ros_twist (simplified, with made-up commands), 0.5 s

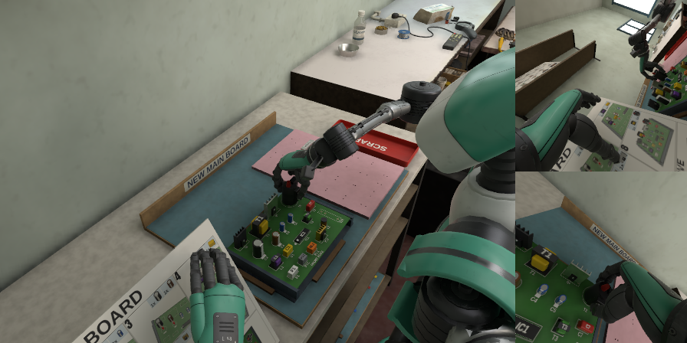R 507 -41 85, 5 -3 -100, 100 1 5, 38, tips 15 20 124, 24 73 126, 6 74 126, -10 43 56, -22 42 51. L 396 362 220, 74 -33 -59, -27 65 -71, 96, tips 15 12 123, 21 -106 124, 4 -106 125, -13 -107 122, -28 -104 102. Base. Camera 106 604 765, 48 -61 -63, -80 -60 -3

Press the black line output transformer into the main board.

right_twist: {linear: {x: 0.001, y: 0.000, z: -0.027}, angular: {x: 0.00, y: 0.00, z: 0.00}}
right_gripper: {position: 0.023}
right_thumb: {thumb_x: 0.000, thumb_y: 0.002, thumb_z: -0.002}
right_index: {index_x: 0.000, index_y: -0.002, index_z: -0.002}
right_middle: {middle_x: 0.000, middle_y: 0.000, middle_z: 0.000}
right_ring: {ring_x: 0.000, ring_y: 0.000, ring_z: 0.000}
right_little: {little_x: 0.000, little_y: 0.000, little_z: 0.000}
left_twist: {linear: {x: 0.000, y: 0.000, z: 0.000}, angular: {x: 0.00, y: 0.00, z: 0.00}}
left_gripper: {position: 0.096}
left_thumb: {thumb_x: 0.000, thumb_y: 0.000, thumb_z: 0.000}
left_index: {index_x: 0.000, index_y: 0.000, index_z: 0.000}
left_middle: {middle_x: 0.000, middle_y: 0.000, middle_z: 0.000}
left_ring: {ring_x: 0.000, ring_y: 0.000, ring_z: 0.000}
left_little: {little_x: 0.000, little_y: 0.000, little_z: 0.000}
cmd_vel: {linear: {x: 0.000, y: 0.000}, angular: {z: 0.000}}
